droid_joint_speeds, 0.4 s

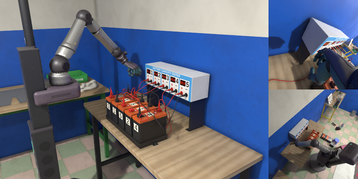R joints -27 42 -10 93 -56 39 116, 626 82 1067, 14 0 -99, 63 -77 9, 11, tips 17 28 107, 18 65 108, 6 44 74, -10 40 66, -21 39 59. Torso joints 828. Base. Camera -217 -1295 1502, 49 81 -32, 85 -52 -2

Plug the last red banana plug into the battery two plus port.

[0.02, 0.37, 0.13, -0.25, -0.26, -0.52, -0.34, 0.88, 0.000, 0.000, 0.000, 0.000, 0.000, 0.000, 0.000, 0.000, 0.000, 0.000, 0.000, 0.000, 0.000, 0.000, 0.000, 0.000, 0.000, 0.000, 0.000]
